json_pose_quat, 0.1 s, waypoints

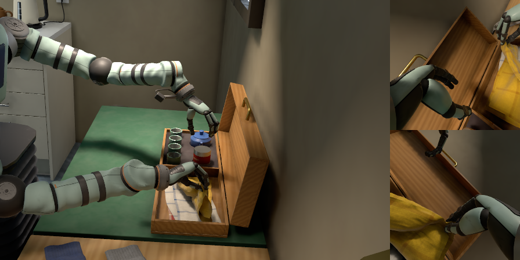R 701 -141 889, 70 19 -69, 63 29 72, 0, tips 13 31 106, 19 41 105, 3 40 106. L 696 59 955, 16 -8 -98, -88 44 -18, 50, tips 13 -8 104, 18 -71 105, 3 -71 105. Base. Camera 630 -1145 1483, 3 92 -40, 100 0 8
{"right": {"position": [0.701, -0.141, 0.889], "rotation": [0.259, 0.514, 0.761, 0.299], "gripper": 0.000, "thumb": [0.013, 0.031, 0.106], "index": [0.019, 0.041, 0.105], "middle": [0.003, 0.040, 0.106]}, "left": {"position": [0.696, 0.059, 0.955], "rotation": [0.046, -0.521, 0.849, -0.075], "gripper": 0.050, "thumb": [0.013, -0.008, 0.104], "index": [0.018, -0.071, 0.105], "middle": [0.003, -0.071, 0.105]}, "base": [0.000, 0.000, 0.000]}

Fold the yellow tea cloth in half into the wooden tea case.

{"right": {"position": [0.723, -0.133, 0.887], "rotation": [0.269, 0.473, 0.767, 0.341], "thumb": [0.014, 0.050, 0.099], "index": [0.016, 0.030, 0.100], "middle": [0.004, 0.034, 0.103]}, "left": {"thumb": [0.013, -0.008, 0.105]}, "base": [0.000, -0.001, 0.000]}
